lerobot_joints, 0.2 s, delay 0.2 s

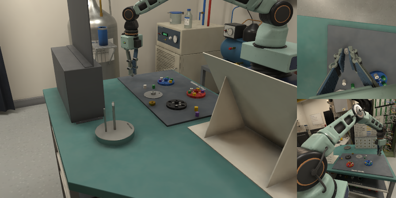R joints 18 64 -26 59 26 61 26, 588 -338 55, 0 -1 -100, -94 -34 0, 13. Torso joints 446. Base. Camera 1083 847 470, -40 -82 -41, -90 44 0
{"j1.pos": 18.4, "j2.pos": 63.8, "j3.pos": -26.3, "j4.pos": 59.5, "j5.pos": 26.2, "j6.pos": 61.5, "j7.pos": 26.3, "grip.pos": 9, "t1.pos": 445.9, "forward.pos": 0.0, "left.pos": 0.0, "turn_left.pos": 0.0}

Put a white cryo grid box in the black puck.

{"j1.pos": 9.9, "j2.pos": 54.4, "j3.pos": -24.7, "j4.pos": 74.2, "j5.pos": 23.6, "j6.pos": 56.2, "j7.pos": 22.2, "grip.pos": 5, "t1.pos": 445.8, "forward.pos": -0.1, "left.pos": 0.0, "turn_left.pos": 0.0}
